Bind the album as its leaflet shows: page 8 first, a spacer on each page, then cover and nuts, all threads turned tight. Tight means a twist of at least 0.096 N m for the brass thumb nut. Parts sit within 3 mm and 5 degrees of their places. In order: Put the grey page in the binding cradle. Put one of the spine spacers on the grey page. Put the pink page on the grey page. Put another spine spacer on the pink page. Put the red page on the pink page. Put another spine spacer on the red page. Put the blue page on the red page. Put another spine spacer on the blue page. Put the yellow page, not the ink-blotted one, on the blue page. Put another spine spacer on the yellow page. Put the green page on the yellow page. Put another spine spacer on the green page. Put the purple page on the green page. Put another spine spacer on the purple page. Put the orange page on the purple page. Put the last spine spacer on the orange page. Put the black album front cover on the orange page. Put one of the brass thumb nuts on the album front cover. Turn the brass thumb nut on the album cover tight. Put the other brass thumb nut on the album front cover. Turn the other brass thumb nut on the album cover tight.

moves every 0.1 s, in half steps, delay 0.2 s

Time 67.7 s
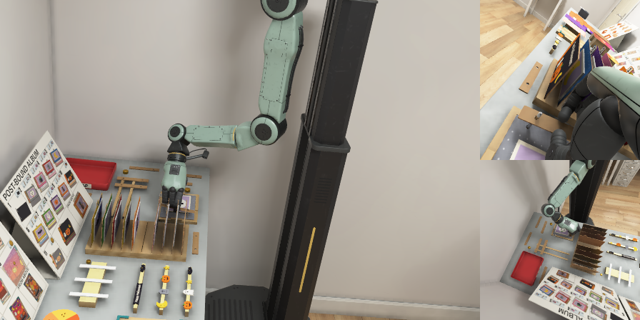C527 R480756644502599488494488401005t522538629i525571630m508554576r487551567e547671650

R500510500
R500510500
hold
hold
hold
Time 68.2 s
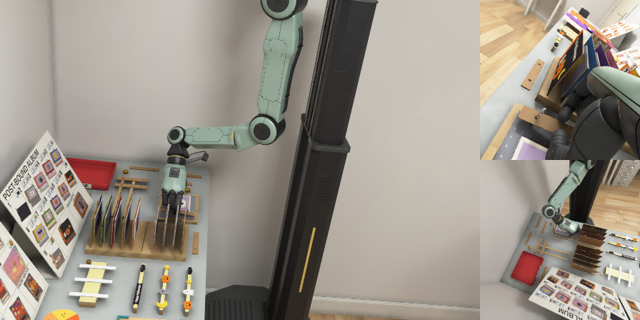C527 R480759644503599488494488401005t522538629i525571630m508554576r487551567e547671650

R500498500502502492500
R498496500502502486500
R498496501500500484500
R500496502500500485500
R500500500500502492500
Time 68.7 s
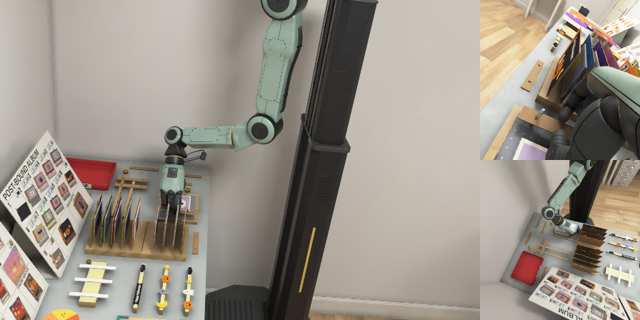C527 R480758644511599488493489401005t522538629i525571630m508554576r487551567e543671652

R500504500
hold
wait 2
Rt501503499i500497499
R500502500t499500500i500499500
Rt500499500i500501500
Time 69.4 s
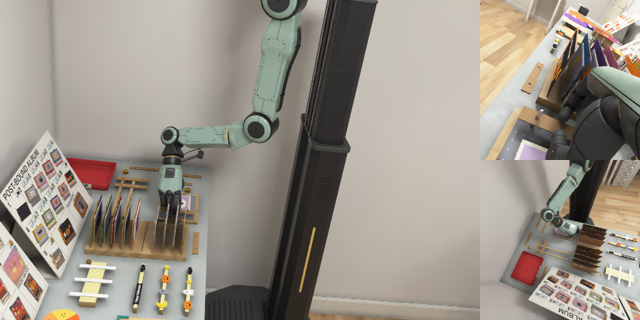C527 R480758644514598488492490401005t522538629i524571630m508554576r487551567e542671652

hold
R500484502t501498500i500502500
R499466504i500502500
R494446509499502498500t500498500i500504500m500500501r500499501
R485434517498508493500t500499500i499504500m500499506r500498506
